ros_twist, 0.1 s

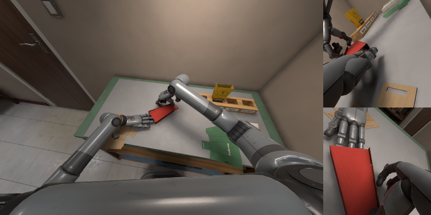R 565 -51 43, -4 -15 -99, 29 95 -16, 28, tips 17 15 108, 27 76 109, 6 44 75, -13 40 67. L 440 119 -22, 8 -19 -98, -33 92 -20, 28, tips 59 -103 74, 33 -143 96, 6 -153 101, -22 -145 97. Base. Camera 121 -3 631, 59 -2 -81, -4 -100 0

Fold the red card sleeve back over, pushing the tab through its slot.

right_twist: {linear: {x: 0.006, y: -0.001, z: 0.007}, angular: {x: -0.01, y: 0.00, z: -0.48}}
right_gripper: {position: 0.028}
right_thumb: {thumb_x: 0.000, thumb_y: 0.000, thumb_z: 0.000}
right_index: {index_x: -0.002, index_y: 0.012, index_z: 0.000}
right_middle: {middle_x: 0.000, middle_y: 0.000, middle_z: 0.000}
right_ring: {ring_x: 0.000, ring_y: 0.000, ring_z: 0.000}
left_twist: {linear: {x: 0.000, y: 0.000, z: 0.000}, angular: {x: 0.00, y: 0.00, z: 0.00}}
left_gripper: {position: 0.013}
left_thumb: {thumb_x: 0.000, thumb_y: 0.000, thumb_z: 0.000}
left_index: {index_x: 0.000, index_y: 0.000, index_z: 0.000}
left_middle: {middle_x: 0.000, middle_y: 0.000, middle_z: 0.000}
left_ring: {ring_x: 0.000, ring_y: 0.000, ring_z: 0.000}
cmd_vel: {linear: {x: 0.000, y: 0.000}, angular: {z: 0.00}}
